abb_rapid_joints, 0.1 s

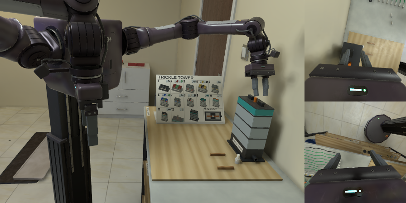R joints 146 58 -129 126 -83 28 -89, 385 -259 334, 0 0 -100, -85 52 0, 94. L joints 113 54 -115 55 -74 30 53, 625 440 319, 29 -27 -92, -68 -73 0, 34. Torso joints 852. Base. Camera 781 -568 584, -54 77 -34, 81 59 5
T_ROB_R: MoveAbsJ [146.4,57.9,-129.0,126.1,-83.2,28.1,-88.6], vmax, fine, tool0;
T_ROB_R: g_MoveTo 94.2;
T_ROB_L: MoveAbsJ [113.4,53.6,-114.8,55.5,-73.9,29.9,53.0], vmax, fine, tool0;
T_ROB_L: g_MoveTo 34.1;
Set_torso [851.9];
Set_base [0.0,0.0,0.0];

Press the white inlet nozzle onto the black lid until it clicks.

T_ROB_R: MoveAbsJ [146.2,57.9,-129.1,126.0,-83.1,27.9,-88.6], vmax, fine, tool0;
T_ROB_L: MoveAbsJ [116.4,58.9,-110.8,69.6,-73.1,18.7,75.3], vmax, fine, tool0;
